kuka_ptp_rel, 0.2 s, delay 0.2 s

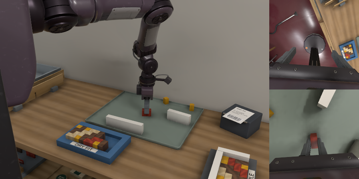R joints 57 89 -101 73 -47 11 22, 280 -639 893, 0 0 -100, -83 55 1, 19. L joints 161 11 -133 120 -34 49 -163, 373 42 1257, 0 0 -100, 0 -100 0, 110. Torso joints 879. Base. Camera -606 -36 1470, 78 -48 -41, -52 -86 1

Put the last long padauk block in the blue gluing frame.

R: PTP_REL {A1 1.98, A2 4.63, A3 3.19, A4 5.73, A5 -4.97, A6 -2.13, A7 0.74}
R: GRIP(15.5)
L: PTP_REL {A1 0.06, A2 0.08, A3 -0.01, A4 0.09, A5 -0.01, A6 -0.01, A7 0.00}
